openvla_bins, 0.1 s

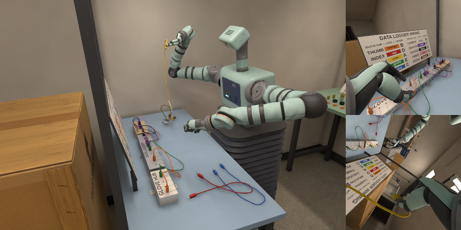R -33 -403 1317, -91 38 -17, 29 31 -90, 0, tips 17 32 104, 13 51 105, 6 38 53. L 81 71 1017, -16 47 87, 99 13 11, 17, tips 13 -19 104, 12 -60 105, 5 -36 63. Base. Camera 1535, -5 -91 -40

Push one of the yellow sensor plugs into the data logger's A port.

128 128 128 128 128 128 0 128 128 128 128 128 128 128 128 128 128 128 128 128 128 128 53 128 128 128 128 128 128 128 128 128 128 128 128
